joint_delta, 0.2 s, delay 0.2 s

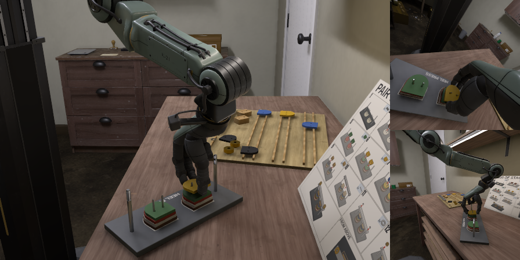R joints 30 40 33 11 -104 -163, 527 -231 63, 7 -4 -100, -67 74 -8, 45, tips 19 24 149, 31 87 150, 8 87 149, -13 52 67. Torso joints 826. Base. Camera 737 -925 452, -27 90 -35, 96 28 -2

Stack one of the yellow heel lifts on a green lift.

R500519447499535493485t501510499i499495499m500496499r500500500 B500500500
